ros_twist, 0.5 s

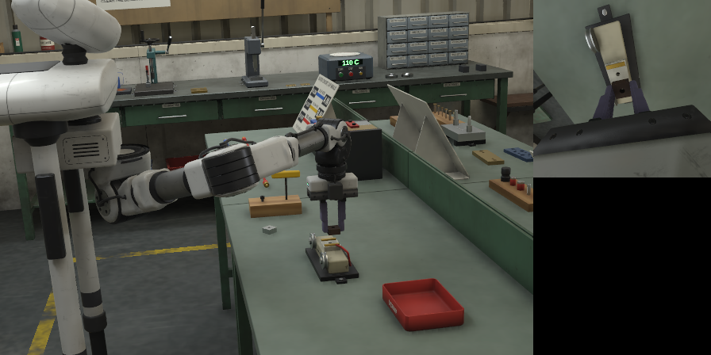R 712 6 102, 0 0 -100, 100 0 0, 28. Base. Camera 387 -1581 675, 11 96 -27, 99 -12 -5

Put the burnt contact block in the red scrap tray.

twist: {linear: {x: 0.092, y: -0.211, z: 0.024}, angular: {x: 0.00, y: 0.00, z: 0.00}}
gripper: {position: 0.016}
cmd_vel: {linear: {x: 0.000, y: 0.000}, angular: {z: 0.000}}
